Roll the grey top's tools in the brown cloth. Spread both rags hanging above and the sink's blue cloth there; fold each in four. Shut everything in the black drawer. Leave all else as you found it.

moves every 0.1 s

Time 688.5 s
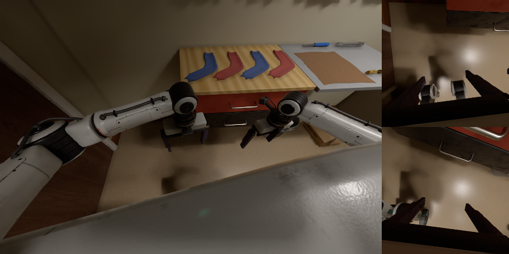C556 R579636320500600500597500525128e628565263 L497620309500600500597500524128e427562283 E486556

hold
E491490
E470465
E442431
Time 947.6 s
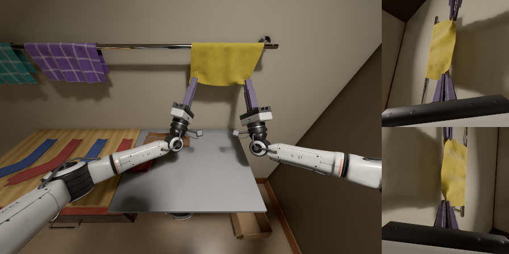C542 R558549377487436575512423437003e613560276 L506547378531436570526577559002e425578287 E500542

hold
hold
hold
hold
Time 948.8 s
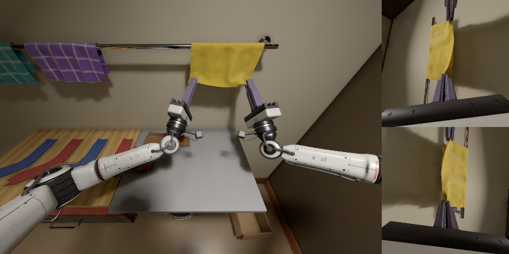C542 R557547372484451586509413452003e621554270 L505546372532451581519587545002e417580284 E500542

R498497487487500497500 L498497487488499504500
R498497487487500497500 L498497487488499505500
R498496487487500498500 L498497486488498505500
R498496487488500498500 L498498486488498505500
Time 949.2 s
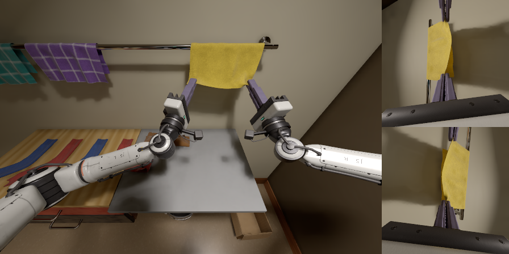C542 R556546366483470594506405471003e627548263 L504545366533469589511595528002e411577283 E500542

R498497487488499497500 L498498486488498505500
R498498487487499497500 L498497487488498505500
R499498487487500498500 L498498486487498504500
R498498487487500498500 L497499486487498504500
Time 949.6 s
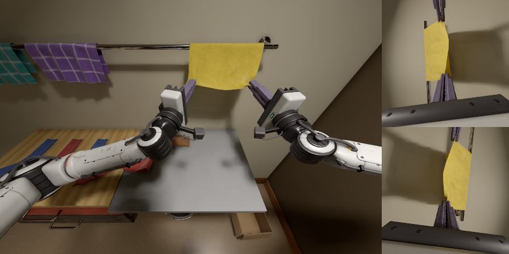C542 R555545360482489598502401490003e631542257 L503544360532489594504599510002e409572286 E500542

R497499487487500498500 L496500486487499504500
R495500486486499498500 L495500487487499503500
R494501486486499499500 L493501487487499503500e499483508
R492502487487499499500 L493502486487500503500
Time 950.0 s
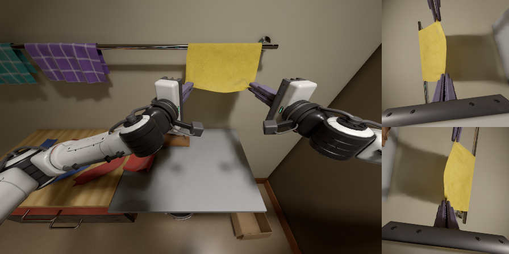C542 R553544354480510598499400510003e633536254 L501544354532509594499600491002e409565289 E500542

R493502487487500499500 L492502487487500502500
R493502486486500499500 L492502487486499502500
R492502486486499499500 L493502486486499503500
R492502486486499498500e497484505 L493502486487500503500
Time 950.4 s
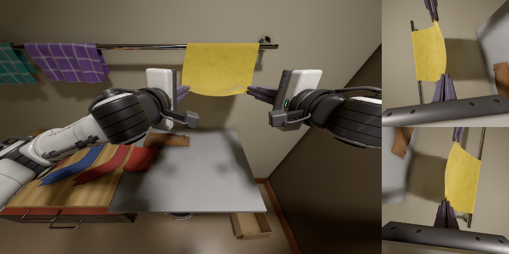C542 R550545348480529593497404529003e632531255 L497545347530529591495596471002e409559291 E500542

R493502486486499498500e494482506 L492502486487500502500
R493502486486500499500 L492502486487499502500
R493502485487500499500 L493502485487499503500
R492501485487499499500 L492502486487499503500
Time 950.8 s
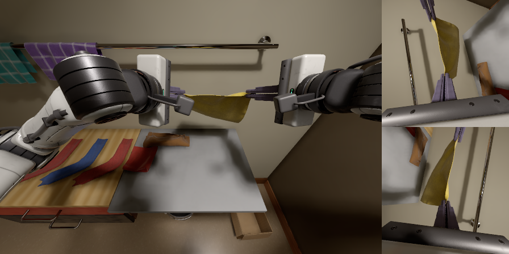C542 R546545341480548585495412548003e630523258 L494545341528547583492588453002e411554294 E500542

R489502486487499499500 L489503486487499502500e499483503
R487504488487500499500 L486504487487498501500e490477500
R483507489488501500500 L482506490488497501500e485480497
R480508490489501501500 L479508491489497501500e483485494
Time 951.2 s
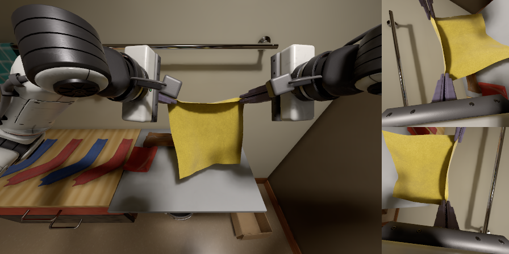C542 R541547337480562576494422562003e625517264 L488547336525561575492579439002e408546294 E500542

R478508492489502501500 L477509492489496500500e480484491
R477508492489502501500 L477508492489496500500e480484490
R477508491489501501500 L477508491489496500500e481484489
R478509491489501501500 L478509491489496500500e481485488
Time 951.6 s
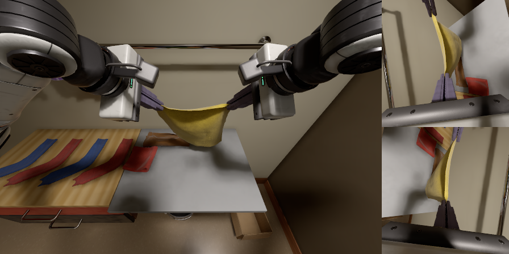C542 R530551332481575564497435576003e617512273 L477551332520574564496566425002e399539289 E500542

R481508492490502501500 L479508492489496500500e482486488
R482507493491501500500 L481507493491496500500e486489490
R485505494493501500500e490496509 L485505494493497500500e488491491
R489504496495501501500e490497507 L489504496494498500500e491492493
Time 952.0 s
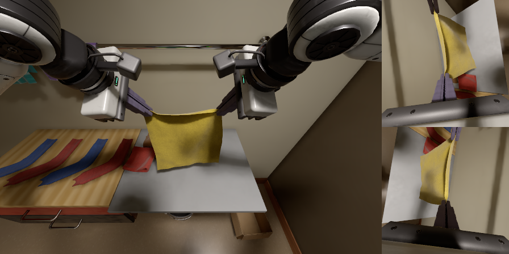C542 R523554329482582555499444583003e609509279 L469554329517581555500556417002e392534285 E500542

R495502498497500501500
L499500500
hold
R500500500
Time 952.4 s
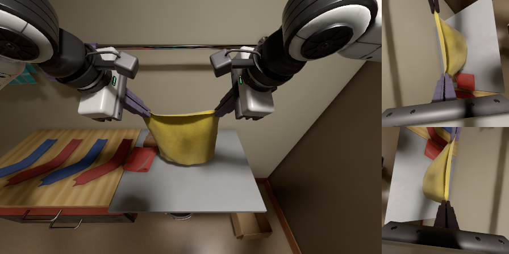C542 R522555329481583553499446584003e608509280 L468555329517582554501555416002e390534284 E500542

hold
hold
hold
hold
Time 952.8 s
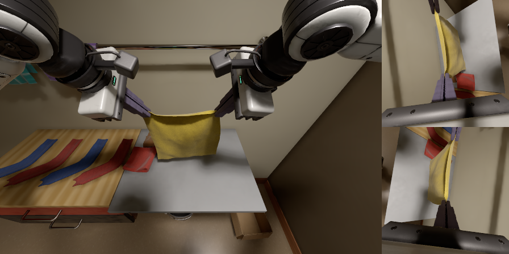C542 R522555329481583553499446584003e608509280 L468555329517582554501555416002e391534284 E500542

hold
hold
hold
hold
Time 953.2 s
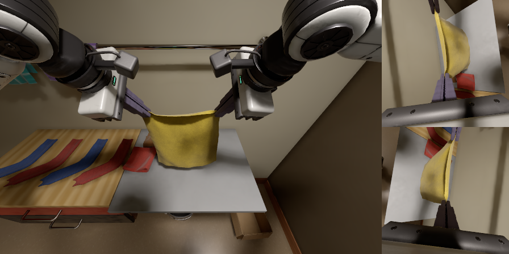C542 R522555329481583553499446584003e608509280 L468555329517582554501555416002e391534284 E500542

hold
hold
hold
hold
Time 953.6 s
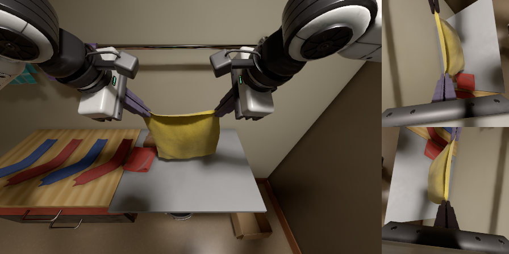C542 R522555329481583553499446584003e608509280 L468555329517582554501555416002e391534284 E500542

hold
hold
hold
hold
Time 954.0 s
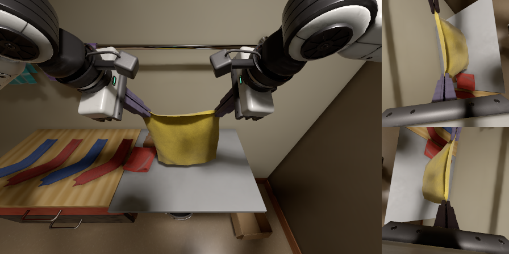C542 R522555329481583553499446584003e608509280 L468555329517582554501555416002e391534284 E500542

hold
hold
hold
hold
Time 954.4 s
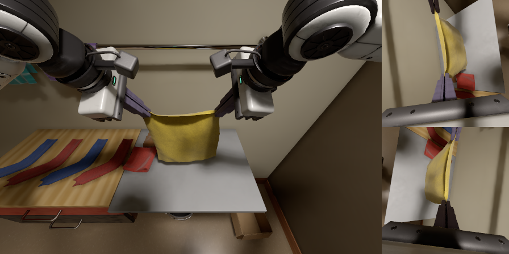C542 R522555329481583553499446584003e608509280 L468555329517582554501555416002e391534284 E500542

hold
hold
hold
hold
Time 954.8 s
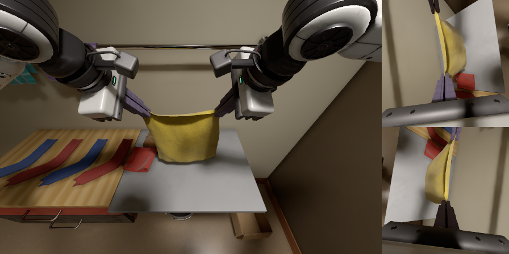C542 R522555329481583553499446584003e608509280 L468555329517582554501555416002e391534284 E500542

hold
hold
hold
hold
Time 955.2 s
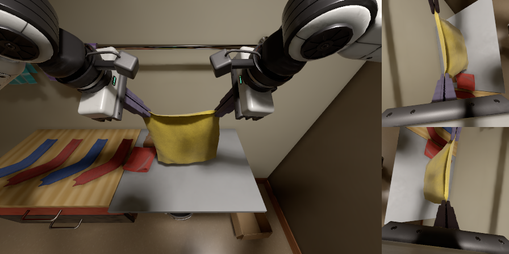C542 R522555329481583553499446584003e608509280 L468555329517582554501555416002e391534284 E500542

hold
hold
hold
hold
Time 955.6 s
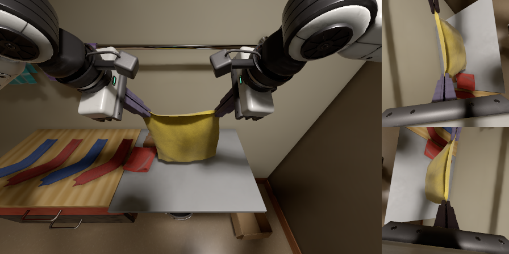C542 R522555329481583553499446584003e608509280 L468555329517582554501555416002e391534284 E500542

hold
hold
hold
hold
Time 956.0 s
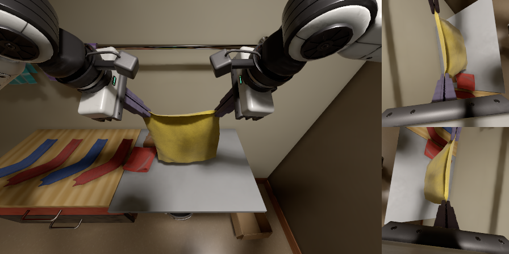C542 R522555329481583553499446584003e608509280 L468555329517582554501555416002e391534284 E500542

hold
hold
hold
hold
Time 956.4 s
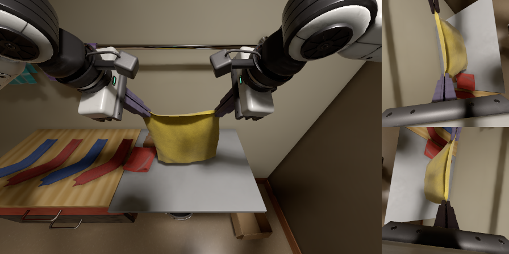C542 R522555329481583553499446584003e608509280 L468555329517582554501555416002e391534284 E500542

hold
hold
R500501504 L500502504499500500500
R500503508499500499500 L499503508
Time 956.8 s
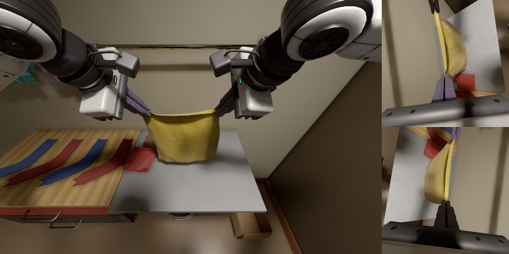C542 R522555330481583553499446584003e608509281 L468555329517583554501554416002e391534284 E500542

R500505512 L499505512499500500500
R500506515498501500500 L500506515498500500500
R500506518 L500507518
R500507520499500500500 L500507519499500500500
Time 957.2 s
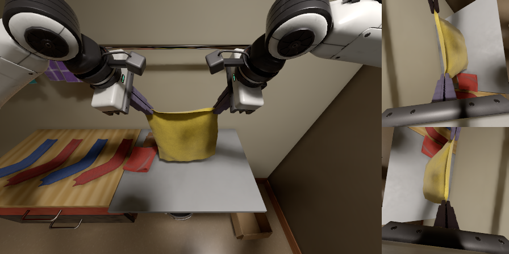C542 R522558337482584551500448585003e606511283 L468558337517584551500552415002e392536285 E500542

R499507520499500500500 L499507520499500500500
R499507520498500500500 L499507520498500500500
R500507520 L500507520498500500500
R501507520499500500500 L500507520498499500500
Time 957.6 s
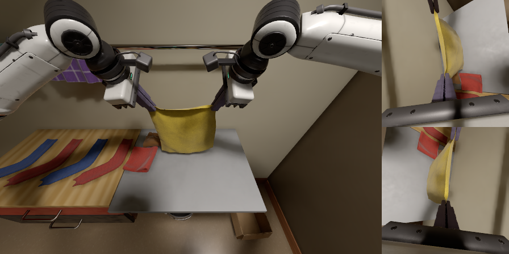C542 R522561346482585549499450587003e603514286 L468561346517586549500549413002e394537287 E500542

R500507519498500500500 L499507520
R499507519 L499507520499500500500
R500508518499500500500e492501505 L499507518498500500500
R500508514499500500500 L500508513
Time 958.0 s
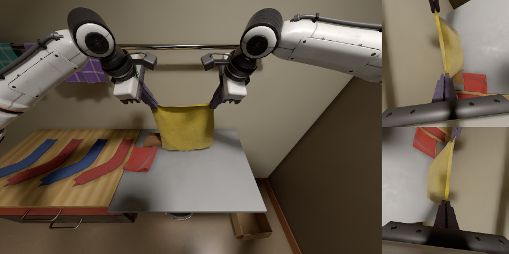C542 R522564355483587547499453588003e600515288 L468564354517587546501547412002e397538289 E500542

R500510503499501500500 L500511502499500500500
R500514492498501500500 L500514492499500500500
R500516486 L500516487499500500500
R501517485498500500500 L500517485498500500500
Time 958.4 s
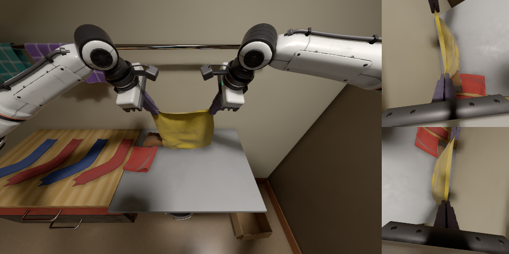C542 R522570352483588545500454589003e600517289 L468570352517588545501546411002e396541288 E500542

R501517485 L500517485497500500500
R500517485498499500500 L500516485
R500517486498500500500 L500517485498500500500
R500516486498500500500 L500517486498500500500
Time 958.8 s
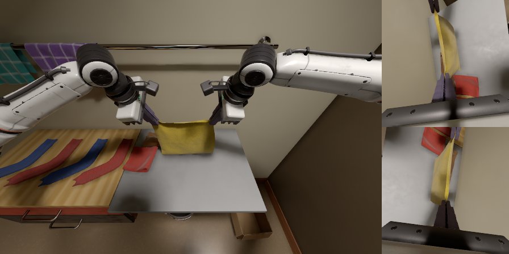C542 R522578345483589543500456590003e603520288 L468578344517589543501543410002e393545285 E500542

R500516485498500500500 L500517486498500500500
R500517485498500500500 L501516485498500500500
R500517485498500500500 L500516485498500500500e494505494
R501516486498500499500 L500516486498500500500e492505493
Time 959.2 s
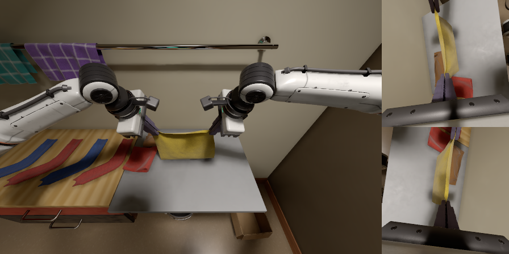C542 R522585338483590541500459591003e605523287 L468585338517590541501541409002e391548283 E500542

R501516485498500499500 L500517485e495506494
R500517485498500500500 L500517485498500500500e495507494
R500517486 L500516486498500500500e494505494
R500517486498500500500 L500517486498500500500e495507494
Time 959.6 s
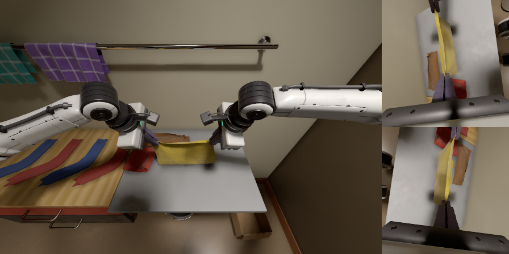C542 R522593332483591539499460592003e606526287 L468593331517591539501539408002e389550280 E500542

R500516485498500500500 L500517485498500500500e496507494
R500516485498500500500 L500516485498500500500
R500516485498500500500 L501516485498500500500
R500517485498500500500e500503500 L501517485498500500500
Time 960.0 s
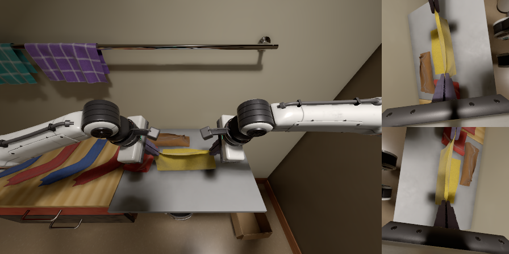C542 R522600325483592536500463593003e607529287 L468600325517592536501537407002e387553277 E500542

R500516485498500500500e500503500 L500516485498500500500
R500516485497500500500 L499516485497500500500
R500516485497500500500 L500516485497500500500
R500517484497500500500 L501516485497501500500
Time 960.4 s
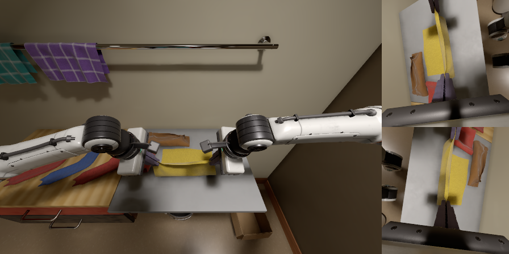C542 R522607318483593533500466594003e607532287 L468607318517593533501533406002e386556275 E500542

R500516485498500500500 L500516485
R500516485498499500500 L500516484498500500500
R501516485497500500500 L500516485497499500500
R501516484497500500500 L500516485497500500500
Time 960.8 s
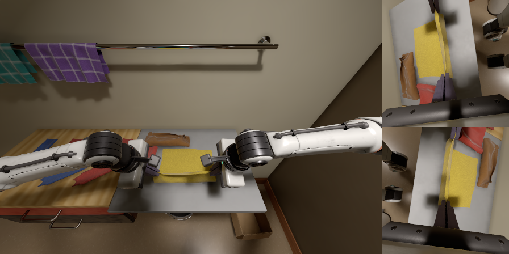C542 R522614312483594530499470595003e607536287 L468614311517594530501530405002e384559272 E500542

R500516485498500500500 L500516485498500500500
R500516484498500500500 L500516484498500500500
R500516484497500500500 L500516484497500500500
R500516485497500500500 L500516485497500500500
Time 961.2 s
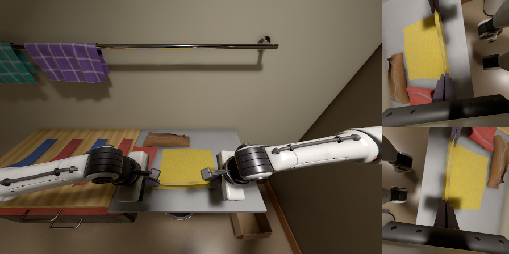C542 R522622305483595527499473596003e607540287 L468622304517595527501527404002e384562270 E500542

R500516485498500500500 L500516484
R500515484498500500500 L500514484498500500500
R500512484 L501512484
R501511486499500500500 L500511486
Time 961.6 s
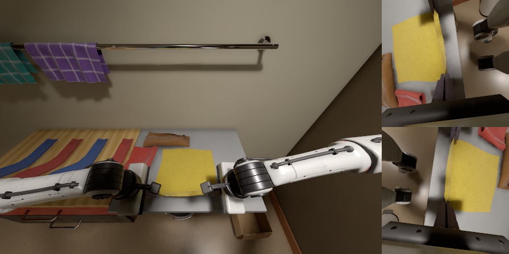C542 R522627299483595525499475597003e606545287 L468627298517595524501525403002e383566267 E500542

R501509488e498502501 L500509489499500500500
R500506491499500500500e498501501 L500507491
hold
R500501499
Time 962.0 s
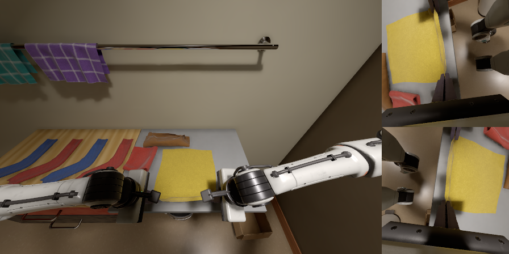C542 R522630295483596524500476597003e606546287 L468630294517596524501524403002e383567265 E500542

L500500500
hold
R500500500500500500510 L500500500500500500510
R500500499500500500507 L500500500500500500507
R500500498499500500514 L500500499499500500515
R500500498 L500499498
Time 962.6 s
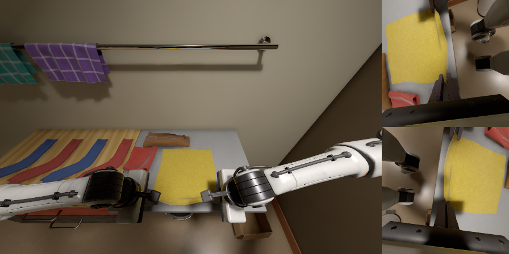C542 R522630294483596523500476597009e606547287 L468630294517596523501523403012e383567265 E500542

R500500499499499500523 L500499498499500500513
R500500498
R500499498499500500520 L500499498499500500504
R500497498 L500498498
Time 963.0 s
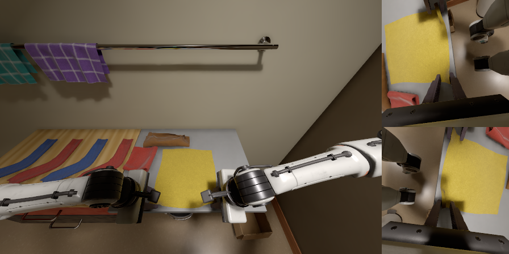C542 R522630293483596522499478597029e606546287 L468630293517596522501522402029e383567265 E500542

R500496498498500500503 L500496498498500500503
R500495497497500500500 L500495497
R500494498497500500500 L501494497498500500500
R500488501497500500500 L501488501496500500500
